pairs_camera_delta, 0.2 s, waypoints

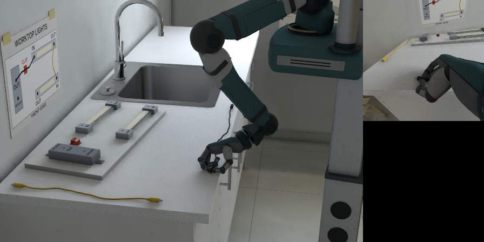R 87 159 1779, -33 86 -39, -91 -19 37, 1, tips 18 35 105, 19 57 107, 6 45 64. Base. Camera 818, 0 -93 -38

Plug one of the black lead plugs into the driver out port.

position x=+0 y=+2 z=+0 rotation rx=-0.2 ry=+0.0 rz=-0.1 grip=-1 thumb thumb_x=+1 thumb_y=+17 thumb_z=-9 index index_x=+3 index_y=-17 index_z=-10 middle middle_x=+0 middle_y=+0 middle_z=+1 | base forward=+0 left=+0 turn_left=+0.0
